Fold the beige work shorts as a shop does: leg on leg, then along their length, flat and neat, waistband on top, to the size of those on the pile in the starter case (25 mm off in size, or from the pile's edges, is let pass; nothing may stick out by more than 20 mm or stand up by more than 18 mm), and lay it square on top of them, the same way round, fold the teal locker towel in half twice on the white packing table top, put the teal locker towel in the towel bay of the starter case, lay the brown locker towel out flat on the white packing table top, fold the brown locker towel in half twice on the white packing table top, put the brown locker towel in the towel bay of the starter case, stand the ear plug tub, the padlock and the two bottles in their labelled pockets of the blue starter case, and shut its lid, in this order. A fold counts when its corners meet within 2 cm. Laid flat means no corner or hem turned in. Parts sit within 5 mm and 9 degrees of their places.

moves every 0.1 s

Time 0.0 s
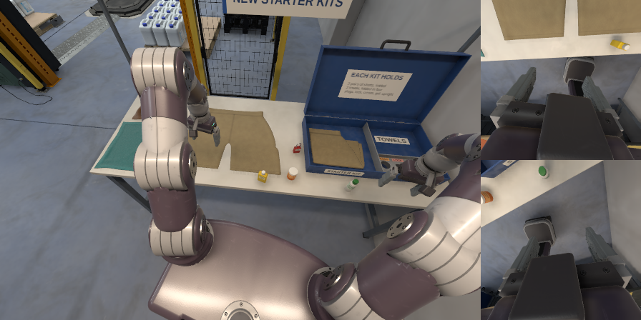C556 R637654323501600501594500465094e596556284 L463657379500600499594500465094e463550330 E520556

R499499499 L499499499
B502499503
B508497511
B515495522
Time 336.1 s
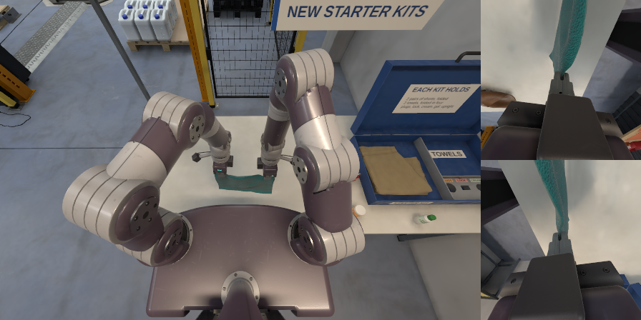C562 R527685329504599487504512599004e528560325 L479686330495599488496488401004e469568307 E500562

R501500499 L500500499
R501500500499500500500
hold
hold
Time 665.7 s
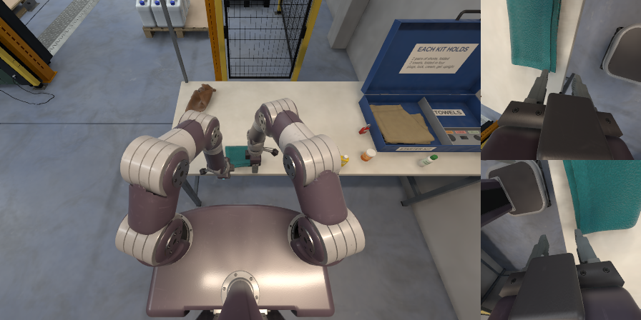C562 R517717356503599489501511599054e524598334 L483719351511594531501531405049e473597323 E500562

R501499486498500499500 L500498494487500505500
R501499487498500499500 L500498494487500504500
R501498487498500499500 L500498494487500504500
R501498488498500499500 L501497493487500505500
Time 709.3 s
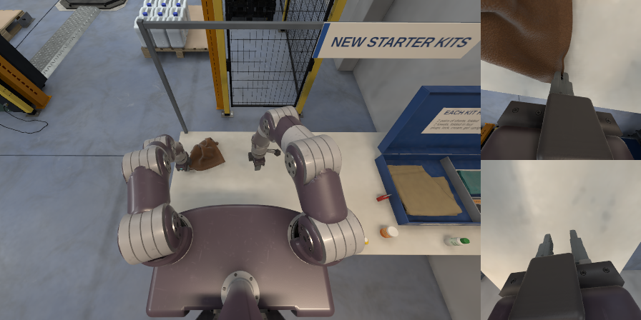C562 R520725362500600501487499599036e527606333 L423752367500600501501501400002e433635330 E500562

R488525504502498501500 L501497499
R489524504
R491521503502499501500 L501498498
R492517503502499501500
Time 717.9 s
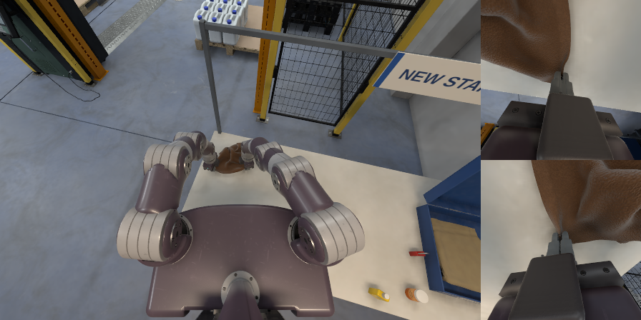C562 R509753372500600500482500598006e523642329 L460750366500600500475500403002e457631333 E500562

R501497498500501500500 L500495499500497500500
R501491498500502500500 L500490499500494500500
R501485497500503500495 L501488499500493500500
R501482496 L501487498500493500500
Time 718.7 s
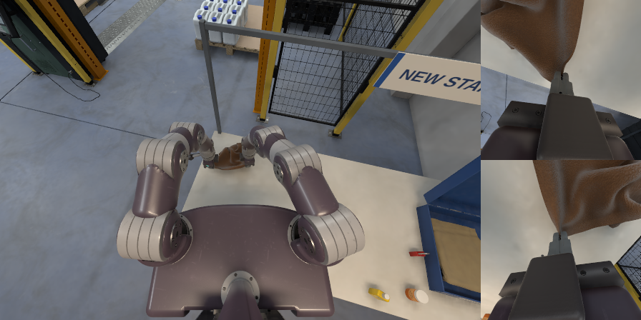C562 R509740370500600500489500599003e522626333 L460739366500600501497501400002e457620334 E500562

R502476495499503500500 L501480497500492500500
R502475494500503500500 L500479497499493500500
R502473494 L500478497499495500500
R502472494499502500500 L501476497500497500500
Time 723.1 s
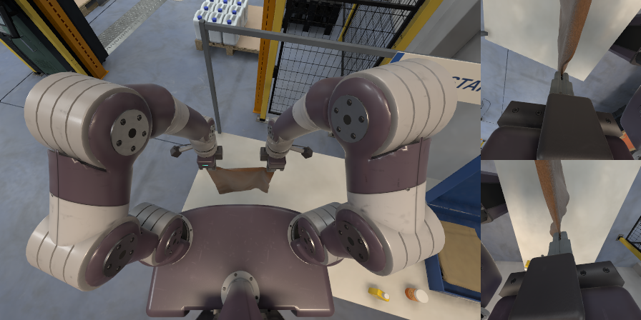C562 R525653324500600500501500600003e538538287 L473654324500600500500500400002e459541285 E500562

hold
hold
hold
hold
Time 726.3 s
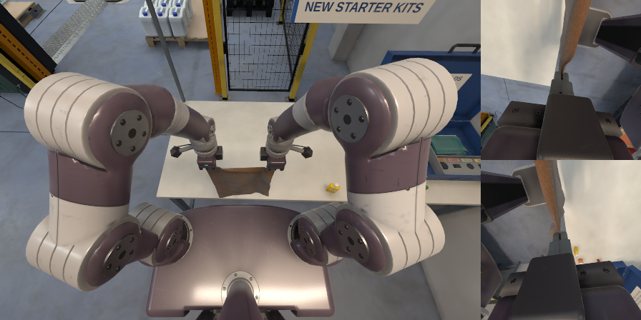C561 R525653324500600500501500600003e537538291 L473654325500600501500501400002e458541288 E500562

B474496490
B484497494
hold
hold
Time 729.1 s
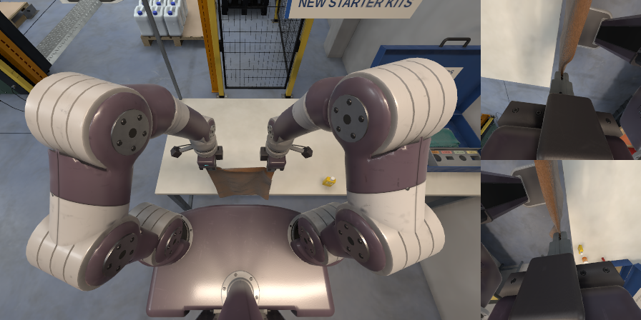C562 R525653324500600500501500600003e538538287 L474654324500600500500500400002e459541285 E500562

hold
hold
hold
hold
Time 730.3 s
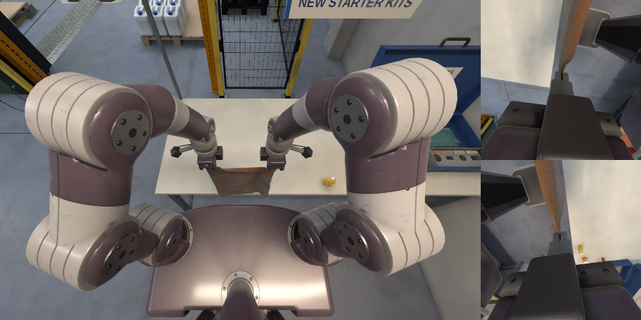C562 R525653324500600500501500600003e538538287 L474654324500600500500500400002e459541285 E500562

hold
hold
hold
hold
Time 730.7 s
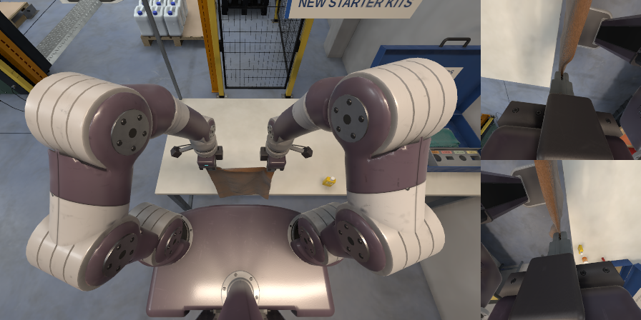C562 R525653324500600500501500600003e538538287 L474654324500600500500500400002e459541285 E500562

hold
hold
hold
R500505499 L499505500
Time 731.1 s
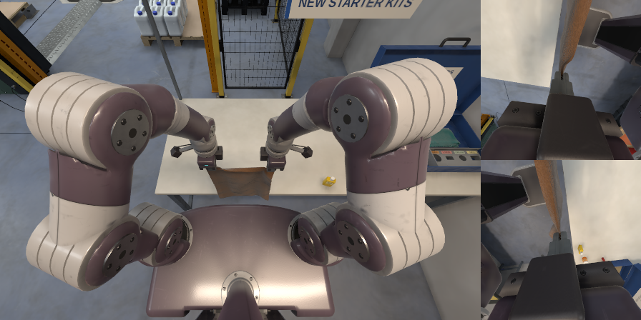C562 R525654324500600500501500600003e538538287 L474654324500600500500500400002e459541285 E500562

R501511499 L499511500
R501514500e499504505 L498515500e505503516
R501516500e497509511 L498516500e506504518
R502518499e495510515 L499518500e506508516
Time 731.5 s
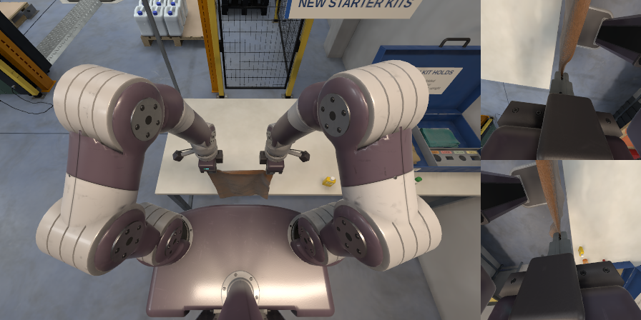C562 R525661324500600500501500600003e536542291 L473662324501600500500500400002e461543291 E500562

R503519498e496510517 L499519500e506511515
R502520498 L498520499e505512517
R502522498 L497522499501501500500
R502523498500501500500 L498523500
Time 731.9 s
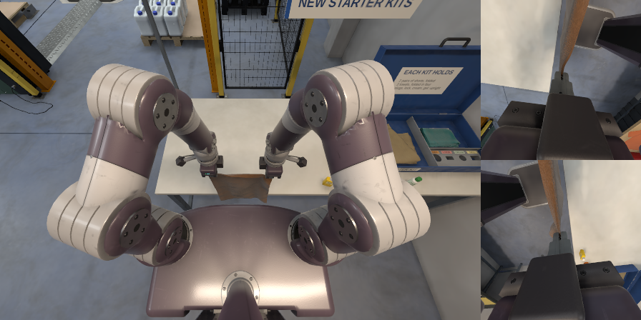C562 R526670324500600500501500600003e534547299 L473671324501600500499500400002e463548298 E500562

R502523498 L498524500500501501500
R502524499 L498525500
R502525499 L498525500
R502526500 L498526502
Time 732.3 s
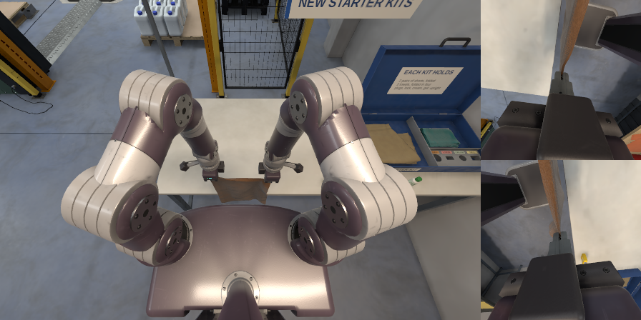C562 R526681324500600500502500600003e532555307 L473682325501600500499500400002e466556306 E500562

R502526502499500500500 L498526504499500501500
R501526506498500500500 L498526508498500501500
R502526509498500500500 L498527511498501500500
R502526513498500499500 L498527513498500500500
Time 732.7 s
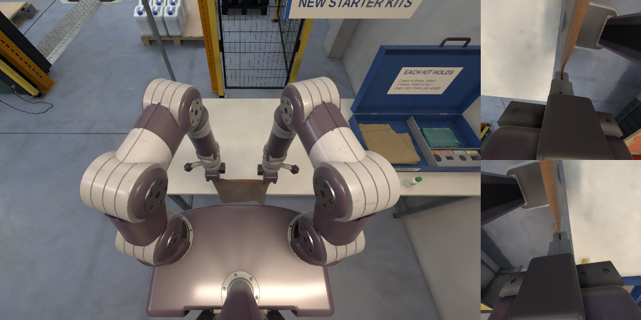C562 R526693328499600496501504600003e531566315 L473694329501600496498496400002e467567315 E500562

R502526514498500499500 L499526515499500501500
R501526515498500500500 L498526515499500501500
R502526515498500500500 L498527515498500501500
R502526514 L499526514
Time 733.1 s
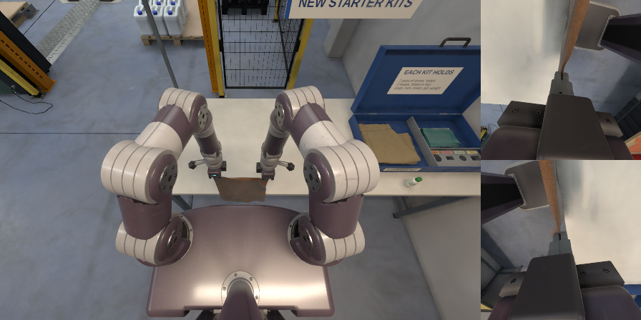C562 R526705335499600493501507600003e531578323 L473706336501600493498493400002e468579323 E500562

R502526513499501500500 L499526514499500501500
R501525513 L498526514
R501525513500500499500 L498525514
R502525513500500499500 L498524514500500501500
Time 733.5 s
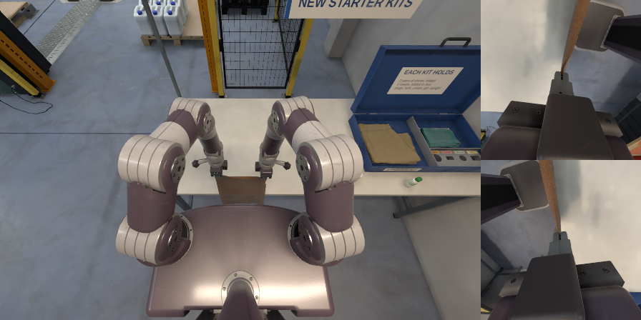C562 R526717341500600491502509600003e531591328 L473717342500600491499491400002e468591328 E500562

R502524513499500500500 L498524514499501501500
R502523513 L499523514
R502522513 L499523514500500500500
R502521513500500499500 L498522513
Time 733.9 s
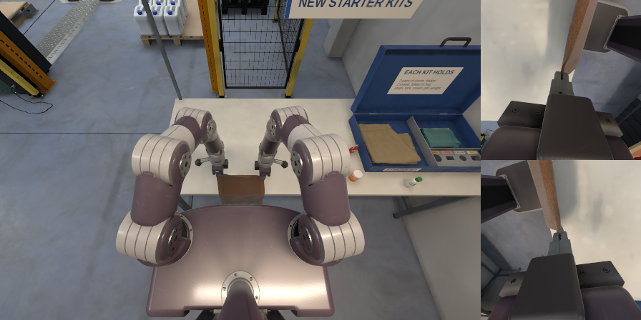C562 R527727348499600490502510599003e531602332 L473728349501599490498490401002e467603332 E500562

R501520513499500499500 L498520513500500501500
R501519513 L498519513
R502518512 L498518513
R502517512 L499516513
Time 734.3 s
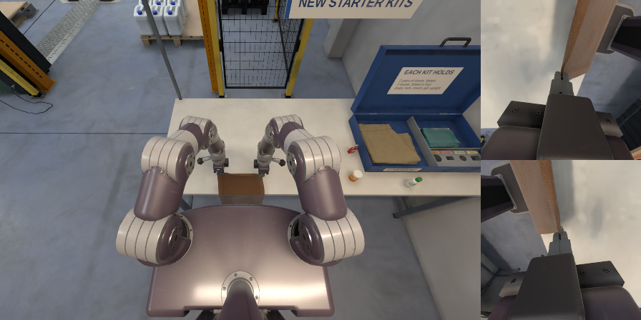C562 R527736354500599489502511599003e532613333 L473737354501599489498489401002e467614333 E500562

R502515511 L499515511
R502513510 L499514511
R502512509 L498512510
R502511508 L498511509
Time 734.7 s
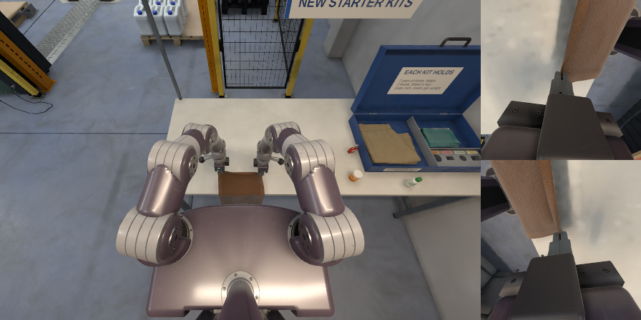C562 R527742358499599489502511599003e533621334 L473743359501599489498489401002e466622334 E500562

R501509507 L498509507
R501505504 L498505504
hold
hold
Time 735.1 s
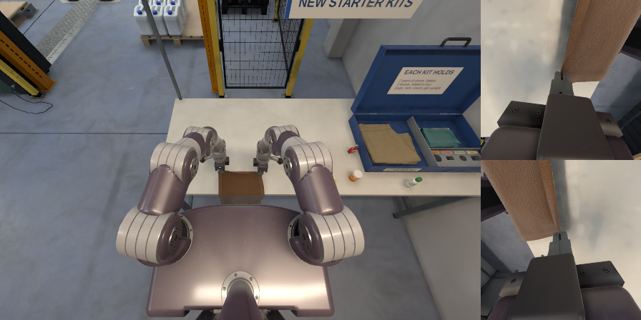C562 R527744360499599490502510599003e533625334 L473745361501599490498490401002e466626334 E500562

hold
hold
hold
hold
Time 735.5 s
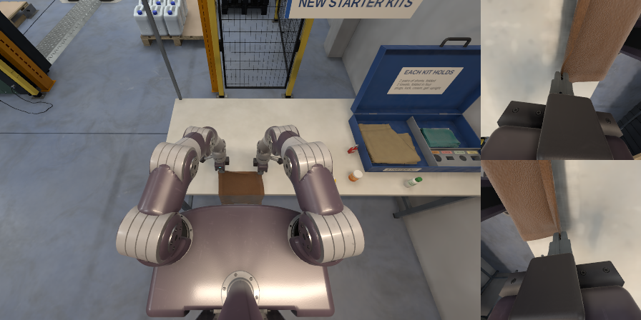C562 R527744360499599490502510599003e533625334 L473745361501599490498490401002e466626334 E500562

hold
hold
hold
hold
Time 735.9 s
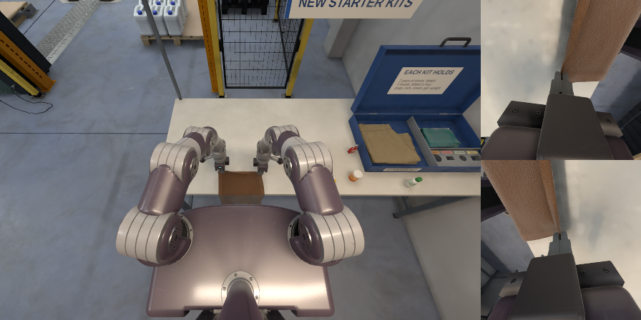C562 R527744360499599490502510599003e533625334 L473745361501599490498490401002e466626334 E500562

hold
hold
hold
hold
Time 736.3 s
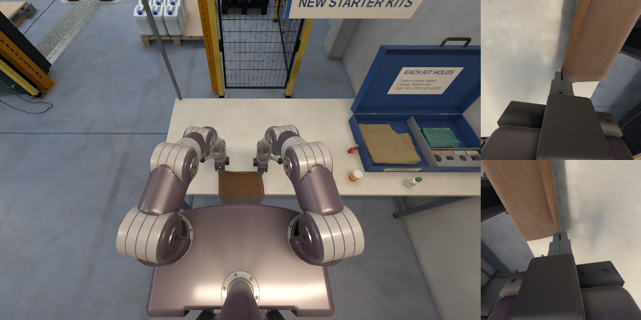C562 R527744360499599490502510599003e533625334 L473745361501599490498490401002e466626334 E500562

hold
hold
hold
hold
B503500500
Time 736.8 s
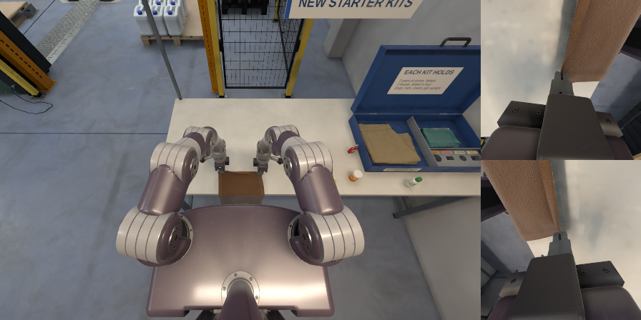C562 R527744360499599490502510599003e533625334 L473745361501599490498490401002e466626334 E500562

B511500500
B520500500
B530500499
R502501502 B538500499
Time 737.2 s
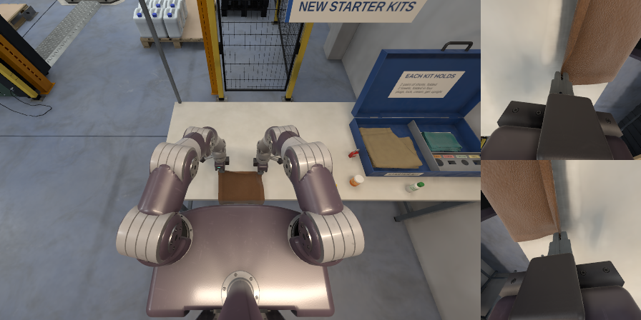C561 R527744361499599490502510599003e533626334 L473745362501600490498490400002e466627333 E500562

B545500499
B550500499
B554500499
B556500499
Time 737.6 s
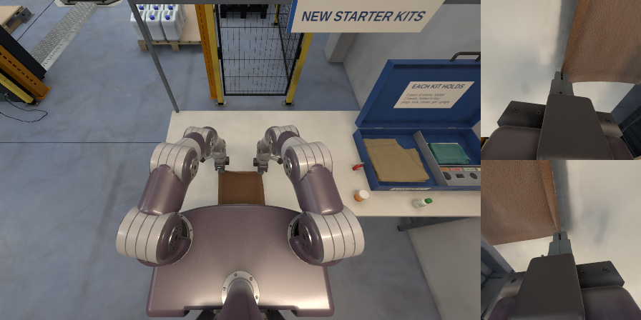C562 R527744361499599490502510599003e533626331 L473745361501599490498490401002e466626331 E500562

B556500499
B555499499
B552499499
B546500499
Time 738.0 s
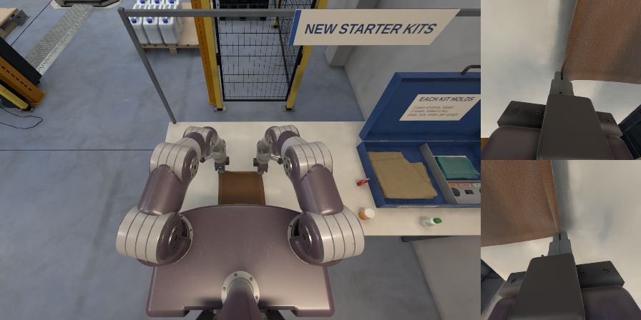C562 R527744360499599489502511599003e533625330 L473745360501599490498490401002e466626330 E500562

B540500499
B532500499
B524500499
B514500500
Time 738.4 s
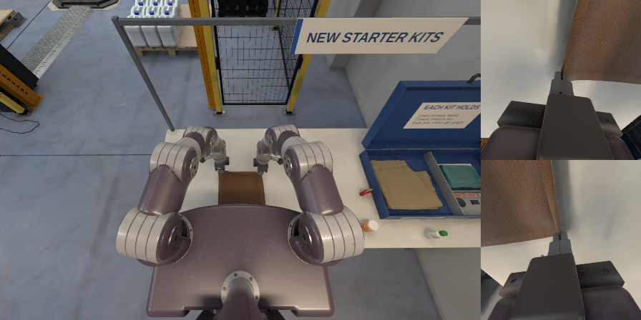C562 R527744359499599489502511599003e533625332 L473745360501599490498490401002e466626331 E500562

hold
hold
R500498498500500500500 L500498498500500500500 B500500500
L500499499500500500500
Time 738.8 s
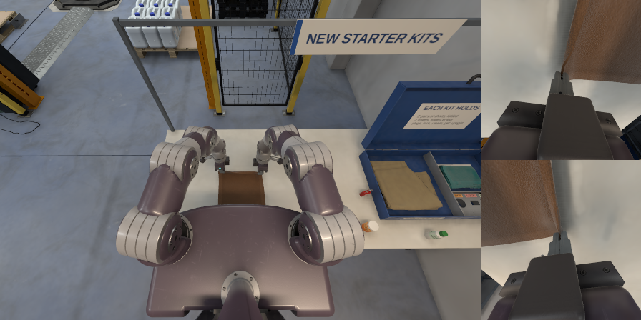C562 R527744361499599490502510599003e533625335 L473745361501599490498490401002e466626335 E500562

hold
hold
R501501500 L499501501
R501502500499500500500 L499502501499500501500
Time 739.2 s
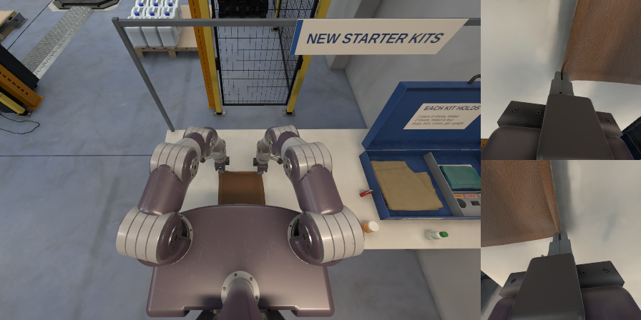C562 R527745360499599489502511599003e533626334 L473745361501599490498490401002e466627333 E500562

R501503501498500500500 L499503501498500501500
R501504502497500499500 L499504502497500501500
R501505503497500499500 L499505503497500501500
R501506504497499500500 L499505503497500501500
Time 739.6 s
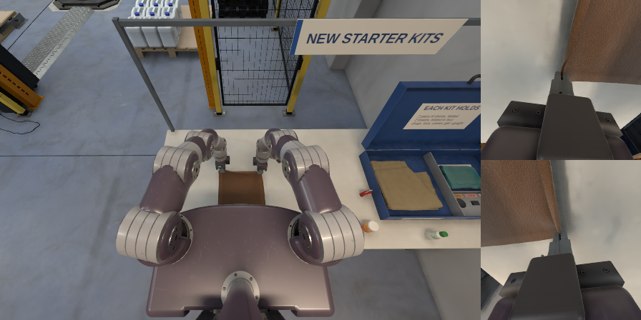C562 R527747362499599485501515599003e533631334 L474748363500599485499485401002e466632334 E500562

R501506503497499500500 L499506503497500501500
R501505502497500499500 L499506502497500501500
R501505501497500499500 L498505501497500500500
R501505501497500500500 L498504501497500500500
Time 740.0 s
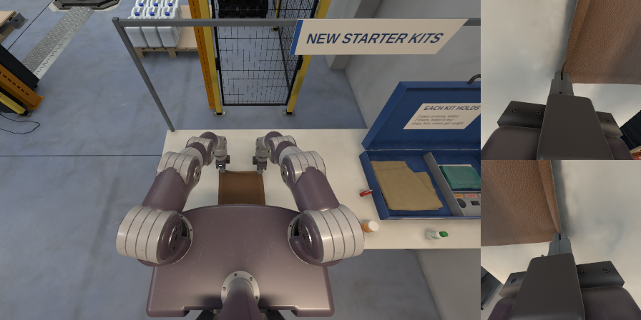C562 R527750363500598480501520598003e534638333 L473751364500598480499480402002e465639333 E500562

R501504501498500500500 L499504501497500501500
R501502500498500500500 L499503501498500501500
hold
hold
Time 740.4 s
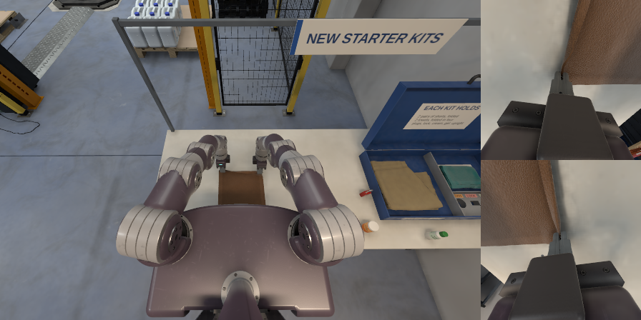C562 R527751364499598478501522598003e534642332 L474752365500598478499478402002e464644331 E500562

hold
R501499499500500499510 L499498499500500500510
R501499500500500499511 L499498500500500500511e500500502
R501498501 L499498500e500500502
R500497501500500500508 L500497501500500501508e501501501
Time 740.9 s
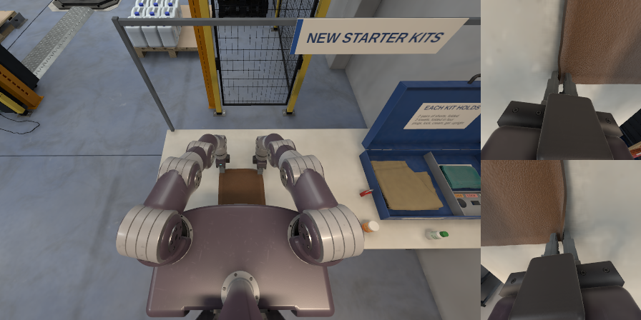C562 R527750364500598478501522597014e534642332 L473751365500598478499478402013e464643332 E500562

R500496501501500500500 L500495502e501498501
R500495502502500500507 L500494502501500500507
R500493502 L500493502502500500500
R500492502502500500504 L500493501502500500504
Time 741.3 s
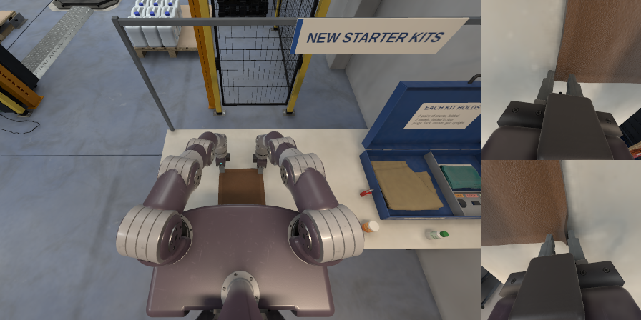C562 R527749366500598480501520598029e534639333 L473749366500598479499479402028e465641333 E500562

R500492501502500500500 L500492501502500500500
R500490500502500500500 L500490501503500500500
R500488499503500500500 L500488499503501500500
R500487499503500500500 L500487498503500500500
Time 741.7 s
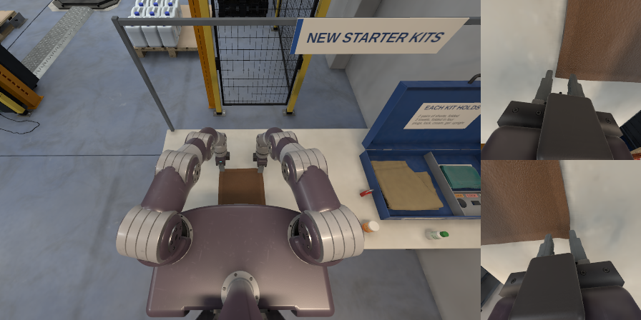C562 R527745366500599484501516599033e534632334 L473746367500599483499483401032e465633335 E500562

R500485498503500500500 L500485498503500500500
R500483498503500500503 L500483499503500500503
R500482499503500500500 L500482499503500500500
R500483499503500500500 L500482498503500500500
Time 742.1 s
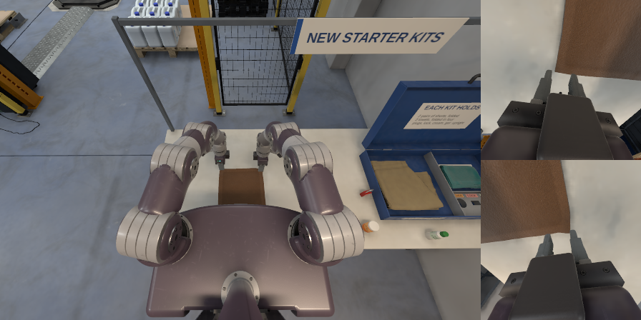C562 R527738366500599488501512599036e533622335 L473739367500599488499488401035e466623336 E500562

R500488499 L500488499
hold
hold
hold
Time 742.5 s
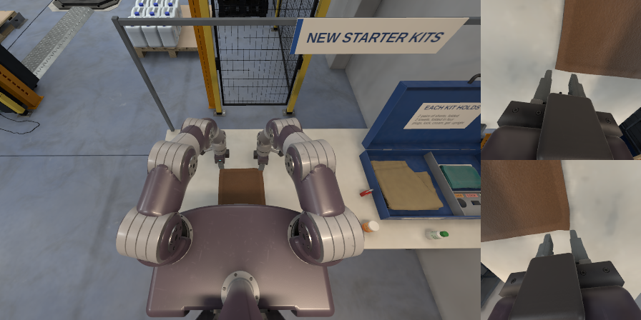C562 R527735366500599490501510599036e533619336 L473736367500599490499490401035e466619337 E500562

hold
hold
hold
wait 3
R499499499
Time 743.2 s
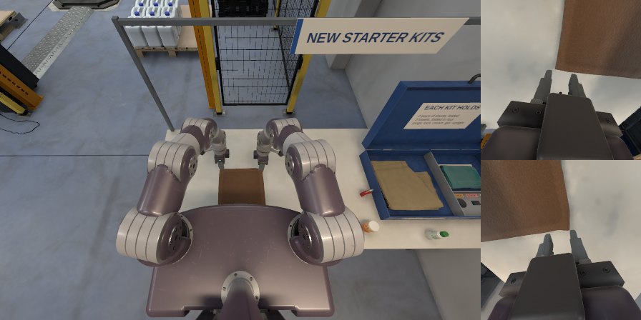C562 R527735366500599490501510599036e533619336 L473736367500599490499490401035e466619336 E500562

hold
hold
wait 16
R500502499 L500502499
R500506500 L500506499
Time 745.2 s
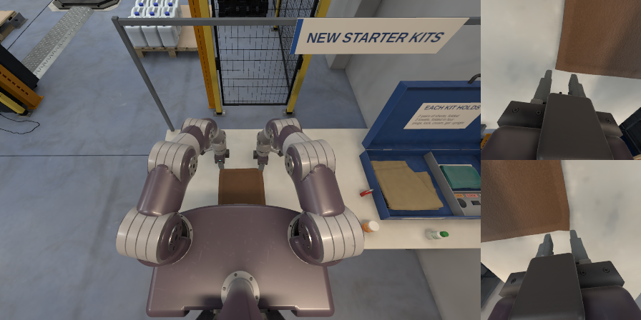C562 R527736366500599490501510599036e533620336 L473737367500599490499490401035e466620336 E500562

R500508501 L500508499
R500509502500500500497 L501509499
R500511502 L501512498
R500512502 L501512499500500500497
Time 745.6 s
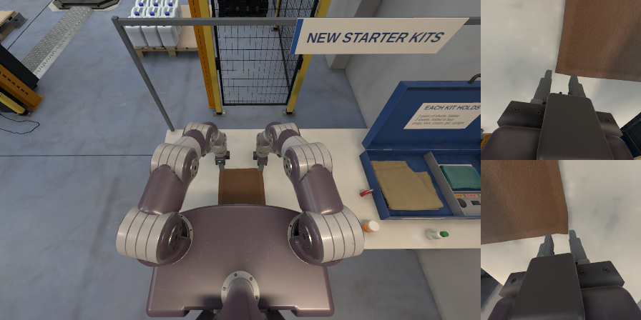C562 R527740367500599489501511599033e533625335 L474741367500599490499490401035e466625336 E500562

R500513501 L501513499
R500513500 L501513499
R500513501 L500513499
R500513500 L500512499
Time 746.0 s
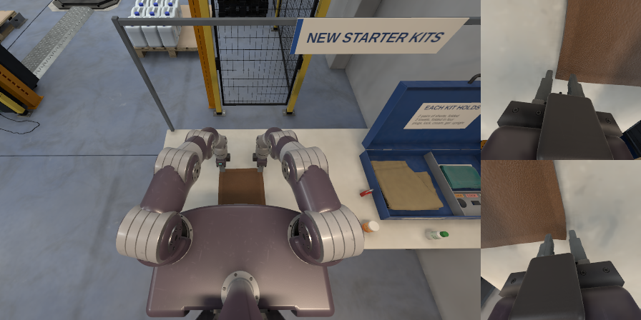C562 R526747368500599489501511599033e534633334 L474748367500599489499489401032e466633334 E500562

R500511499 L500511499
R500510499 L500510499
R500509499 L500509499
R500506499 L500507499
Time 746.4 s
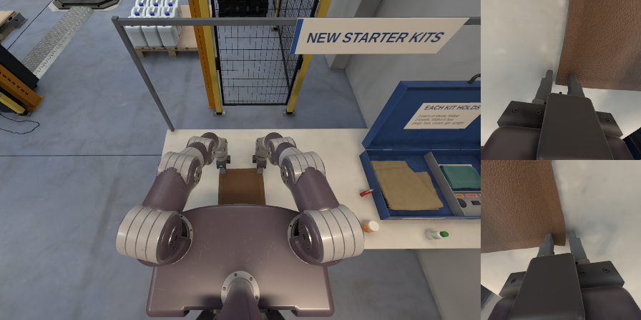C562 R526752368500599489501511599033e534640332 L474753367500599489499489401032e466639332 E500562

R500503499
R500500499501500500494 L500500499501500500494
R500500498 L500500498
R500500497500500500495 L500499497500500500490
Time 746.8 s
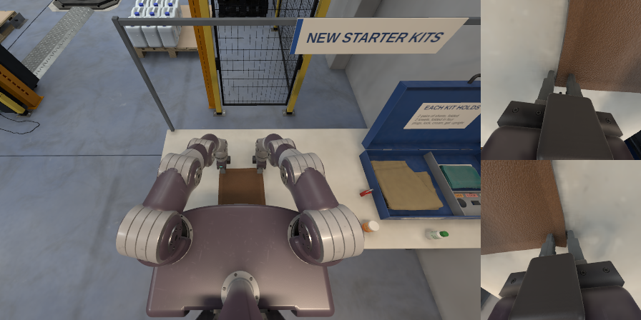C562 R527752368500599490501510599027e534641332 L474754367500599490499490401026e466640332 E500562

R500499496 L500499497
R500499496501500500500 L500500497501500500500
R500500497504500500500 L500500497504500500500
R500500498507500500500 L500500497507500500500
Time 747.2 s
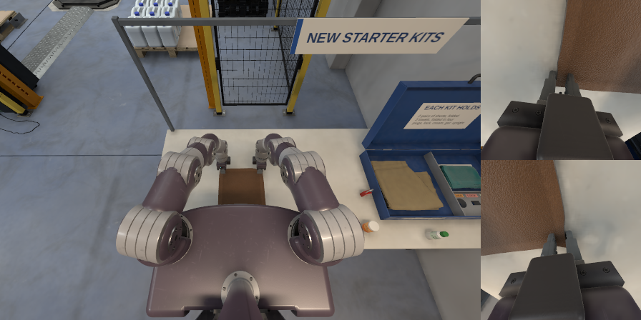C562 R527752368500600492502508600022e534638332 L474754366500600492499492400022e466638332 E500562

R500500498507499500500 L500500498507500500500
R500500498505499500496 L500500498505500500495
R500500497504500500500 L500501497504500500500
R500501497503500500495 L500501497503500500496
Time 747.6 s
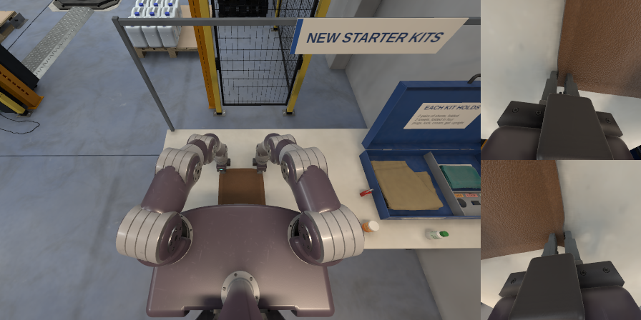C562 R527752368500600501501499600018e533635332 L474753366500600501499501400018e467635333 E500562

R500501497502500500500 L500501496502500500500
R500501496502500500496 L499501496502500500495
L499501496
R500501496500500499496 L499501496501500500497
